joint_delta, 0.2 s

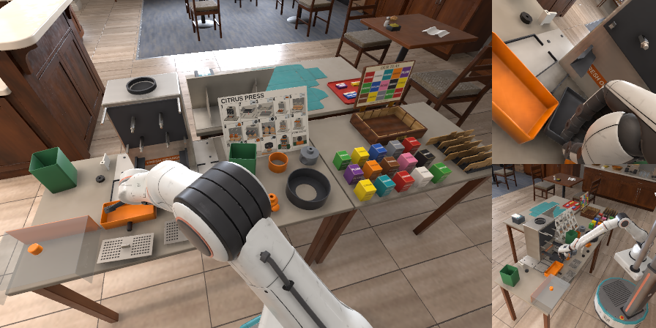R joints -70 46 85 135 -38 -101, 388 646 66, 12 -16 -98, 76 65 -1, 0, tips 22 58 176, 34 75 178, 10 76 178, -14 57 86, -30 57 78. Torso joints 501. Base. Camera 15 187 827, 63 23 -74, 34 -94 0

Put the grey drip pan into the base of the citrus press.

Rt503527488i496486494m498486493r500501497l500501498 B500500500
